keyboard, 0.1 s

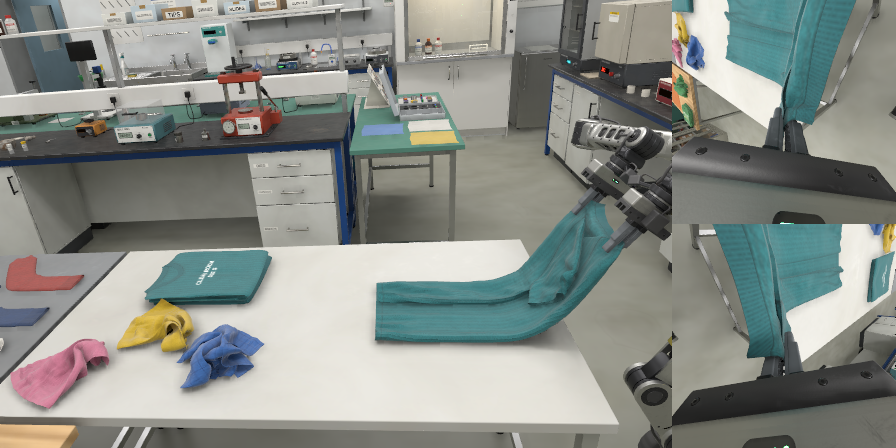R 564 537 1114, -59 80 5, -80 -60 8, 4. L 545 536 918, -59 80 5, 80 60 -8, 5. Base. Camera 1571, -4 42 91, 100 8 0

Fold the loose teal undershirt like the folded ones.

R> r12 l2 x4 L> r12 l3 x1
